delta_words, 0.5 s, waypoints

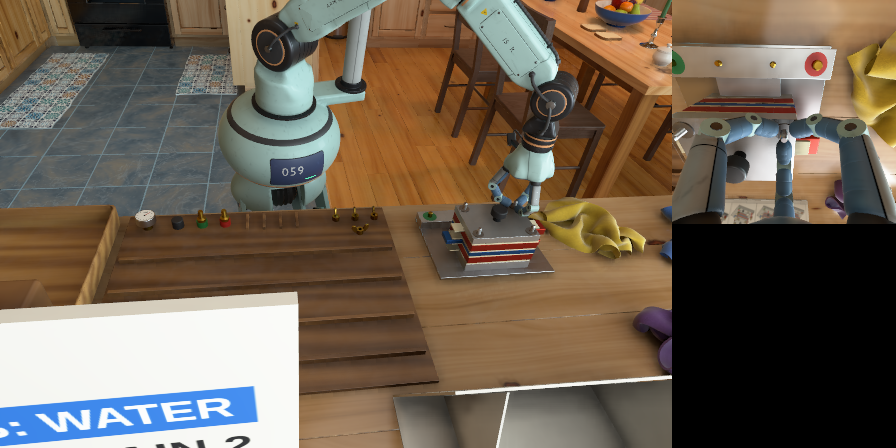R 409 584 794, 0 100 0, 93 0 -37, 15, tips 0 -15 133, 12 8 133, -14 8 132. Base. Camera 681, 3 63 77, 100 -5 0

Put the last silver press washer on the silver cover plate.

R right 0 open 15t500493500i508504500m495503500 B500500500
